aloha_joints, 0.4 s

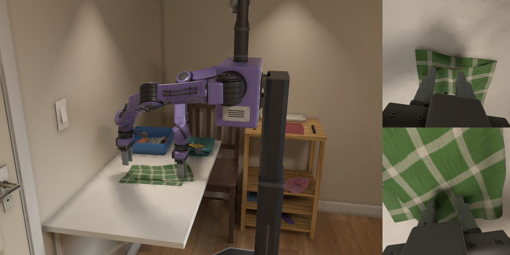R joints 79 9 55 104 -93 -68 122, 309 7 795, 0 0 -100, 0 -100 0, 36. L joints 88 11 58 65 84 70 -148, 563 67 861, 0 0 -100, 1 -100 0, 38. Torso joints 845. Base. Camera -71 1509 1526, 21 -93 -31, -98 -22 0
[1.532, 0.190, 1.007, 1.132, 1.461, 1.225, -2.582, 0.40, 1.385, 0.161, 0.958, 1.809, -1.622, -1.188, 2.138, 0.38, 0.845, 0.000, 0.000, 0.000]

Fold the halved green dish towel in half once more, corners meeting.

[1.565, 0.369, 0.952, 1.453, 1.351, 1.115, -2.195, 0.32, 1.440, 0.112, 0.993, 1.905, -1.573, -1.255, 2.162, 0.38, 0.845, 0.000, 0.000, 0.000]
